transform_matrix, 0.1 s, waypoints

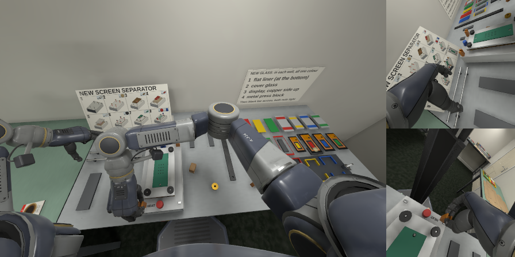R 189 160 139, -1 -1 -100, -100 1 1, 8, tips 16 33 124, 23 57 125, 7 56 125, -10 42 57, -22 42 51. L 393 361 172, 0 0 -100, -65 76 0, 86, tips 15 4 125, 23 -97 126, 7 -97 125, -10 -40 66, -22 -39 60. Base. Head -6 52. Camera 108 -5 622, 62 -6 -78, -10 -99 0
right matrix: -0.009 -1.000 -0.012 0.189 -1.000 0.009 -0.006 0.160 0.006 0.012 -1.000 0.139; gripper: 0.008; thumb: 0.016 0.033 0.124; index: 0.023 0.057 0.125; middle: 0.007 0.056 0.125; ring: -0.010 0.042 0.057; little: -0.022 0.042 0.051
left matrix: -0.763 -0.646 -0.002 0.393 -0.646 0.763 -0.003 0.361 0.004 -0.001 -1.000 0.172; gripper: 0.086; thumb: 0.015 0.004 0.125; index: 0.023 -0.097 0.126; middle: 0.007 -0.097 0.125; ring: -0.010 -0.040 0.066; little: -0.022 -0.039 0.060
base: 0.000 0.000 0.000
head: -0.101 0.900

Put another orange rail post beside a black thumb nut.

right matrix: -0.009 -1.000 -0.010 0.190 -1.000 0.009 0.000 0.178 0.000 0.010 -1.000 0.132; gripper: 0.000; thumb: 0.017 0.047 0.120; index: 0.023 0.051 0.123; middle: 0.005 0.048 0.121; little: -0.021 0.041 0.051
left matrix: -0.761 -0.649 -0.005 0.393 -0.649 0.760 0.004 0.359 0.001 0.006 -1.000 0.173; ring: -0.010 -0.040 0.067; little: -0.021 -0.039 0.060
